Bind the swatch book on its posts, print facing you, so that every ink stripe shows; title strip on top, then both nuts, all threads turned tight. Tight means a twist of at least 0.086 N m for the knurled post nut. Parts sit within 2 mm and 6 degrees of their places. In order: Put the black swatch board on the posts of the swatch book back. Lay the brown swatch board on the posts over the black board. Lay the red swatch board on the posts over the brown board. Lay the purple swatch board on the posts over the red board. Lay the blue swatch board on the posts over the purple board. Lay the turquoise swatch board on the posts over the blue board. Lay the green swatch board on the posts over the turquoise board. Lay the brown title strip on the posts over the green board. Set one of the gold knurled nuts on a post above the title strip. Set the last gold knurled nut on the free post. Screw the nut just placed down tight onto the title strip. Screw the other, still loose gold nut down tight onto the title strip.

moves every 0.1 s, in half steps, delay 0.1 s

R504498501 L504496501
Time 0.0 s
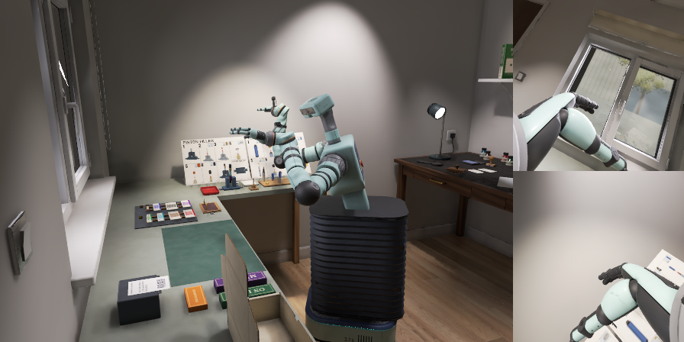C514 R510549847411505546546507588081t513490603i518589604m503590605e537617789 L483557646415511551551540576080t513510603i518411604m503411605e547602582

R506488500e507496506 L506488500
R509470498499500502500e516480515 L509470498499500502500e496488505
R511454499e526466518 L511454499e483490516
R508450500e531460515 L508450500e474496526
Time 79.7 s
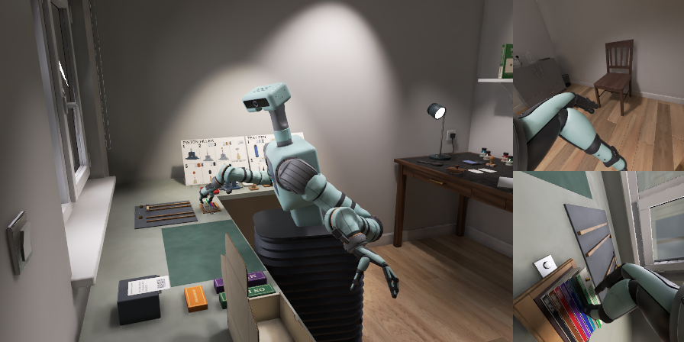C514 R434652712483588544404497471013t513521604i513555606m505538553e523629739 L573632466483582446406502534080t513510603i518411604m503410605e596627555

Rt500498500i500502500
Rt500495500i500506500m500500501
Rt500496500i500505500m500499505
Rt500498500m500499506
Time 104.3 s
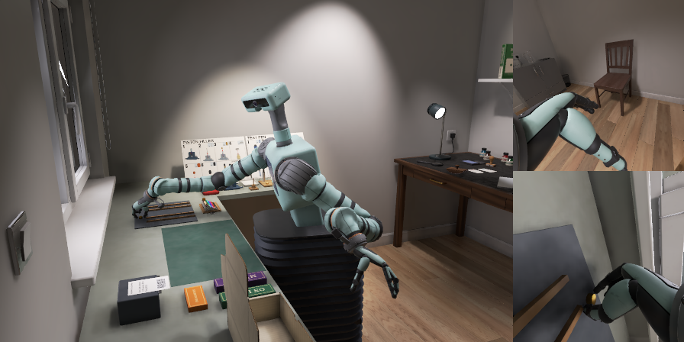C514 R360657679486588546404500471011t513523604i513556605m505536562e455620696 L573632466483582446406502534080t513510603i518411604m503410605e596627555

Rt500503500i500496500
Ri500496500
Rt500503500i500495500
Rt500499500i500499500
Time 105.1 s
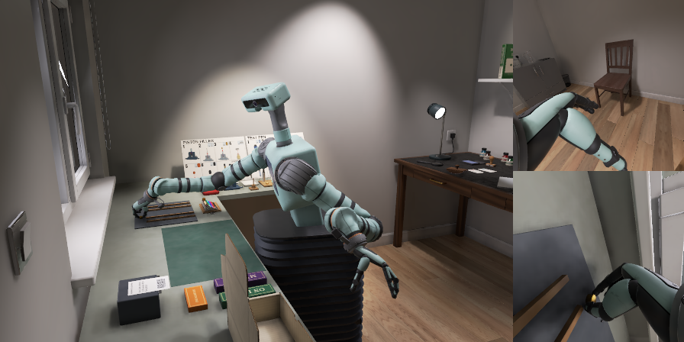C514 R360657679486588546404500471005t513526604i513550604m505537561e455620696 L573632466483582446406502534080t513510603i518411604m503410605e596627555

R502478501t501508498i501494498m500500497
R504460501t500499501i500502501
R510444503i499502501m500500497
R536440512t499495502i499505502m500500505
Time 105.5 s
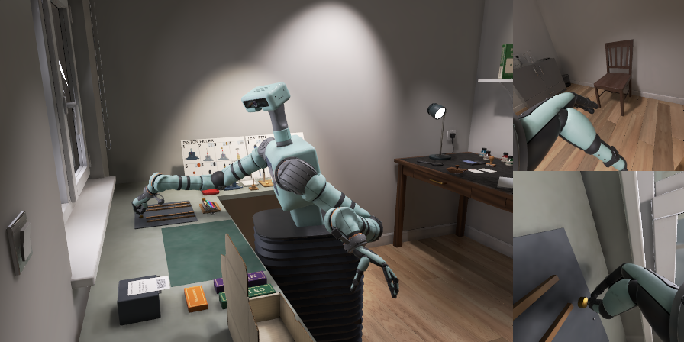C514 R361651679486588546404500471000t514532603i514545603m505537558e455620697 L573632466483582446406502534080t513510603i518411604m503410605e596627555

R567446521t499500502i499502502m500500505e531518553
R587466529i500500501
R587488529t500504501i500497501
R551498519t500506500i500496500
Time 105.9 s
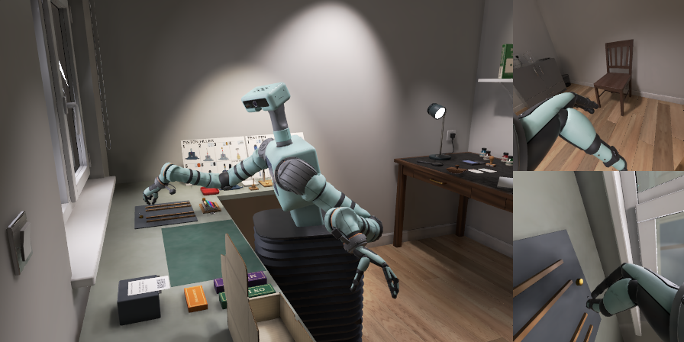C514 R375642684485588546405499470000t513531605i514547605m505537562e462623707 L573632466483582446406502534080t513510603i518411604m503410605e596627555

Ri501496500
Rt500506498i501495498
Rt501511496i502489496m500500498
Rt501512496i502488496m500500497
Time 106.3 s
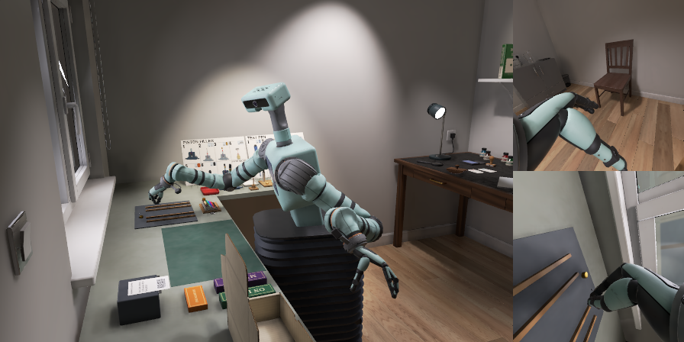C514 R379642685486588546404500471000t513535605i514544605m505537562e466626711 L573632466483582446406502534080t513510603i518411604m503410605e596627555

R504496501t501505499i501495499
Rt501504499m500500497
Rt500503499i500497499
Rm500500499
Rm500500501
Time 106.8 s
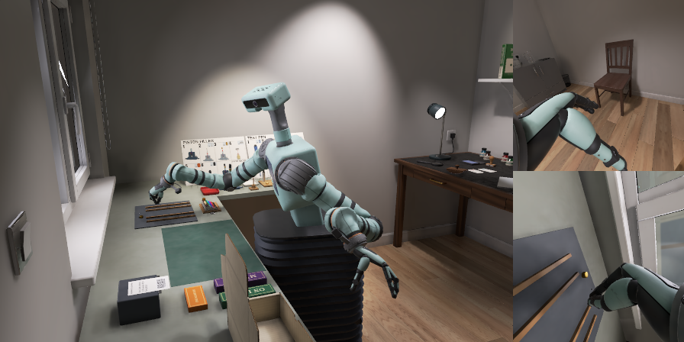C514 R379642685486588546404500471000t512534605i514543606m505537558e466626711 L573632466483582446406502534080t513510603i518411604m503410605e596627555

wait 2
Rt501504498
hold
Rt501505498
Ri501497499
R498498499500494500500t500504498i500498499
R492500498500484500500t500496500i499506501m500500501
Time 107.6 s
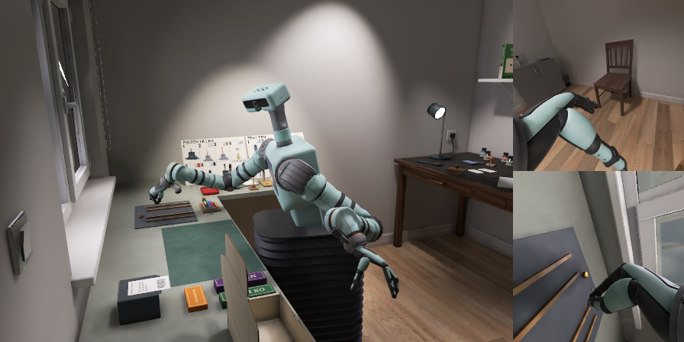C514 R379642685486588546405500470000t512534604i515542605m505537559e466626711 L573632466483582446406502534080t513510603i518411604m503410605e596627555

R486504498500476500500t500488500i498517502m500500503
R478510498500470500500t500485500i499515501m500500503
R472512496498466499500t500488500i499515500
R470512496498464501500m500500501
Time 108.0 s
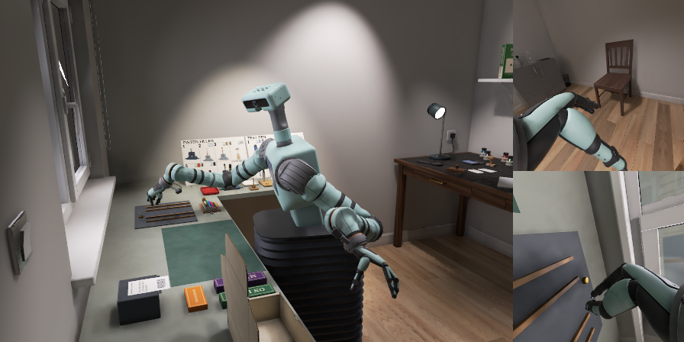C514 R375645684477588543412501452010t512522605i513554607m505537562e465623713 L573632466483582446406502534080t513510603i518411604m503410605e596627555

R470512496499464502500t500498500i499505499
R470512496500464500500
R472510496499466502500t500501500
R476506497499468502500
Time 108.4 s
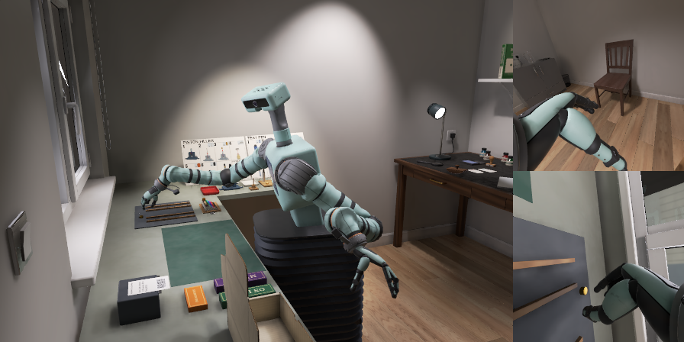C514 R367648683467588535429501430017t512519604i513560606m505537562e463620713 L573632466483582446406502534080t513510603i518411604m503410605e596627555

R482504499498472499500
R488502499498476499500
R494502498499482502500
R498498499
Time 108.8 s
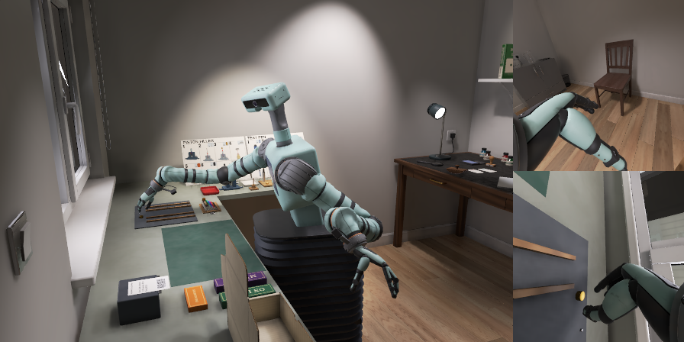C514 R363650682460588527444500417016t512519604i513560606m505537562e460617712 L573632466483582446406502534080t513510603i518411604m503410605e596627555

hold
hold
hold
R498510499
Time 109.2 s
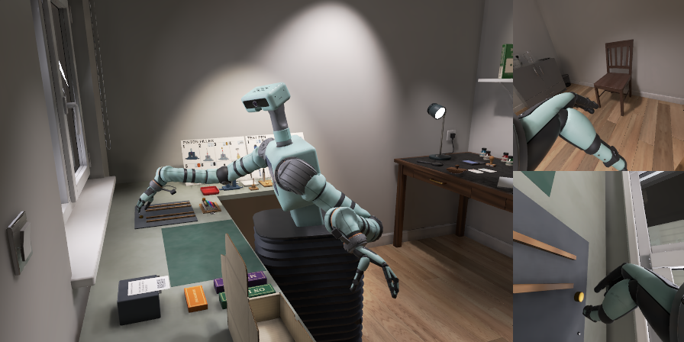C514 R363650682459588526446500416016t512519604i513560606m505537562e460617712 L573632466483582446406502534080t513510603i518411604m503410605e596627555

R494522498
R492526498
R496526499
R500518500
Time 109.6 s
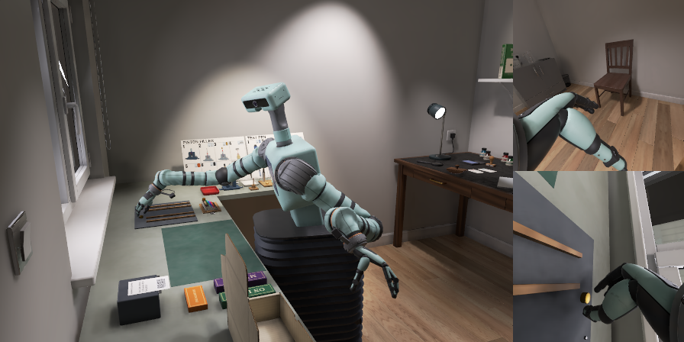C514 R361655682459588526446500416016t512520604i513560606m505537562e460618710 L573632466483582446406502534080t513510603i518411604m503410605e596627555

R501508502
R502502501
hold
hold
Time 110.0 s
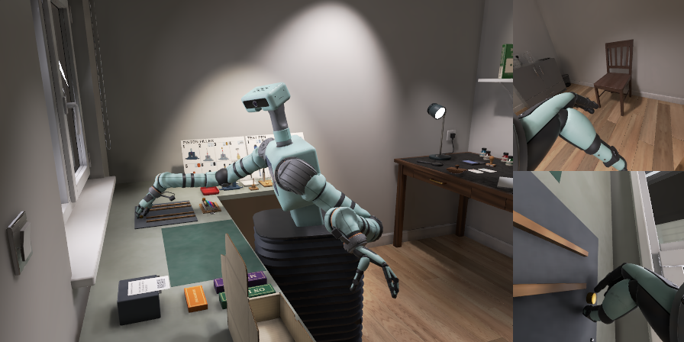C514 R361658682459588526446500416016t512520604i513560606m505537562e460619709 L573632466483582446406502534080t513510603i518411604m503410605e596627555

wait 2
R502494501t501503500i500496500
Rt500505500i500494500
Ri500494500
Rt500504500i500494500
Rt500504500i500494500
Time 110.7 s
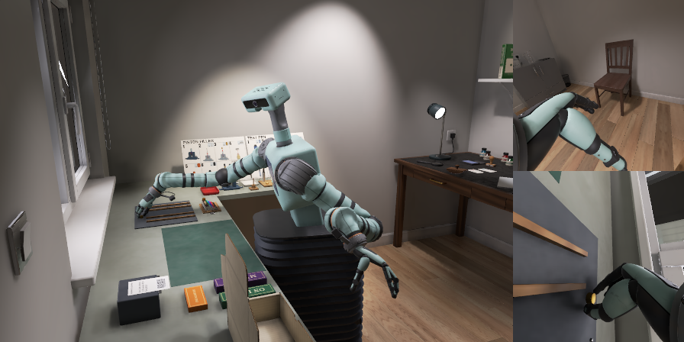C514 R361657682459588526446500416009t512524604i513555606m505537562e460619709 L573632466483582446406502534080t513510603i518411604m503410605e596627555

Rt500504500i501494500
Rt500501500i500497499
Rt501506498i502492497m500500499
Rt501511496i502488495m500500497
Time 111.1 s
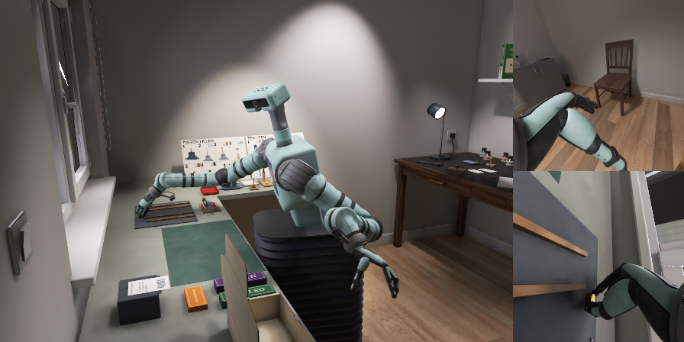C514 R361657682459588526446500416006t512525605i513552606m505537562e460619709 L573632466483582446406502534080t513510603i518411604m503410605e596627555

Rt502515495i503486495
Ri502487495m500500497
R502488501m500500497
R502478501
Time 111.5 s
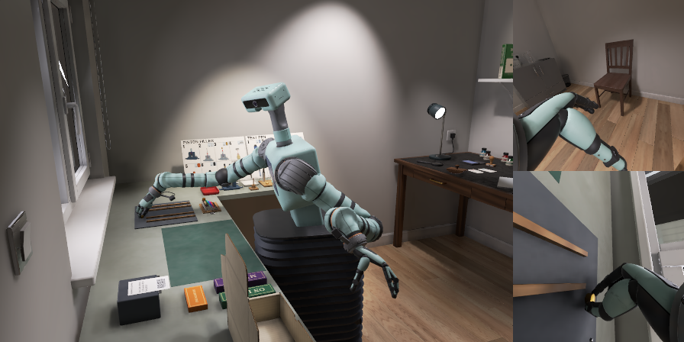C514 R361657682459588526446500416005t512526604i514550605m505537559e460619709 L573632466483582446406502534080t513510603i518411604m503410605e596627555

R502460501500506500500m500500497
R508444502500514500500
R535440508500518500500
R566444517500522500500m500500498
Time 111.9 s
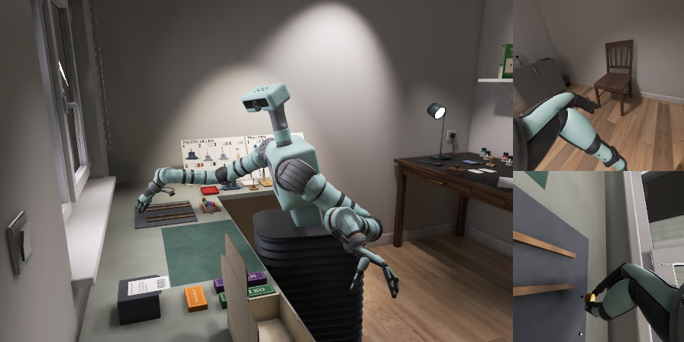C514 R361650682461588528441500419005t513526604i513550605m506537556e460617711 L573632466483582446406502534080t513510603i518411604m503410605e596627555

R585464523500522500500
R594486527499522498500
R598498528499522498500m500501498
R599500526501520498500
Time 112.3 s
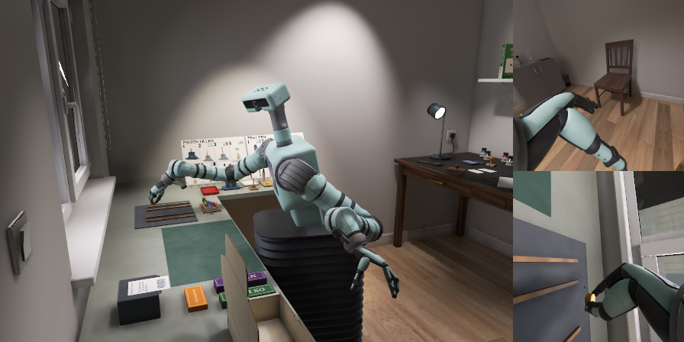C514 R379642687466588534429500430005t513526604i513550605m506537554e471619724 L573632466483582446406502534080t513510603i518411604m503410605e596627555

R599498526501520498500
R598498528501522498500e566508540
R598498528501522498500
R598498528501522498500
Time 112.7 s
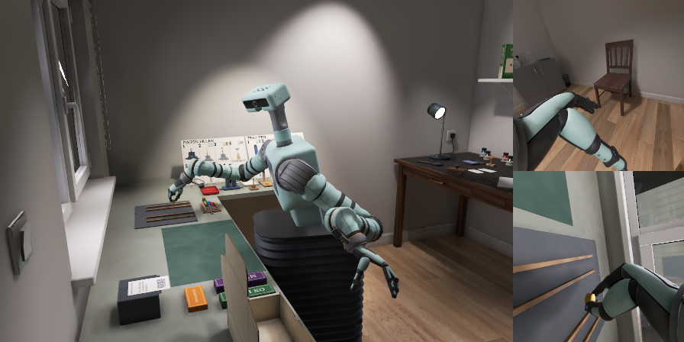C514 R403642694472588540417499444005t513526604i513550605m506538553e490621737 L573632466483582446406502534080t513510603i518411604m503410605e596627555

R599500526501522498500
R597500526501522498500
R590500526501522498500e565498521
R579502523501520498500
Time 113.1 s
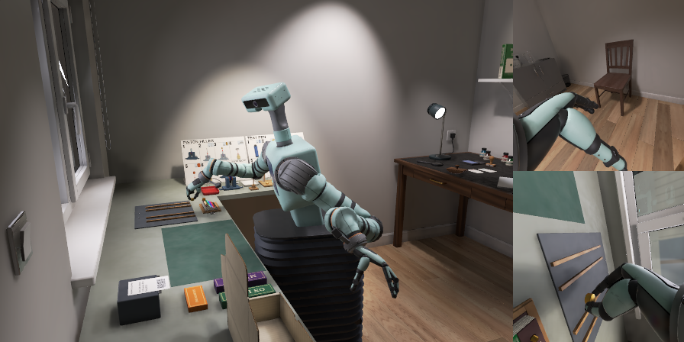C514 R422642699478588543410499456005t513526604i513550605m506538553e501620743 L573632466483582446406502534080t513510603i518411604m503410605e596627555

R560512517501518498500
R540520512501516498500
R521520506501510498500
R508514502
